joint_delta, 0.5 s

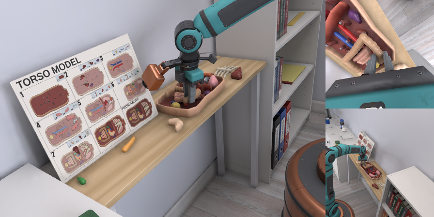R joints -10 1 115 -7 59 -29, 642 82 805, 9 -10 -99, -68 72 -13, 21. Camera 411 1032 1292, 29 -83 -47, -96 -26 -13

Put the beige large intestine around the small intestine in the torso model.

R499504506496491504497
